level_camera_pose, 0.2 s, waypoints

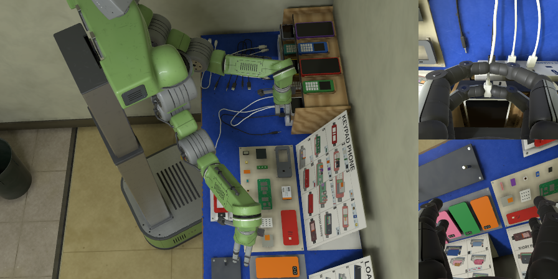R 24 1520 428, 0 100 0, 29 0 96, 126, tips 18 -74 147, 18 74 147, -18 74 147, -18 -74 147. L 180 1624 981, 5 100 0, -1 0 100, 0, tips 18 7 131, 18 -5 131, -18 -12 130, -18 11 130. Base. Camera 2527, -6 88 46, 100 6 0
R506880357500600500529500596126t500500500i500500500m500500500r500500500 L545906495505600500499500600000t500500500i500500500m500500500r500500500 B500500500

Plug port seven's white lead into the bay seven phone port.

L545906495505600500500500600000t500491493i500513491m500514492r500487492
